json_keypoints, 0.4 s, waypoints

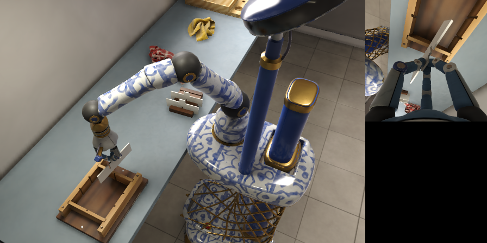R 396 365 174, -7 -3 -100, 99 -14 -7, 0, tips 0 -9 146, 5 5 146, -5 5 146. Base. Camera -184 900 1232, 30 -58 -76, -89 -46 -1
{"arm": {"points": [404.4, 368.6, 293.2, 386.1, 366.6, 174.2, 405.8, 363.8, 172.9], "thumb": [0.0, -9.0, 146.1], "index": [5.4, 4.7, 145.6], "middle": [-4.8, 4.8, 145.6]}, "base": [0.0, 0.0, 0.000]}

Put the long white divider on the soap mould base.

{"arm": {"points": [413.5, 464.3, 263.2, 377.5, 462.2, 145.6, 431.7, 462.2, 141.6], "thumb": [0.0, 17.8, 127.7], "index": [-25.2, -14.4, 116.6], "middle": [25.0, -14.3, 116.4]}, "base": [0.0, 0.1, 0.000]}
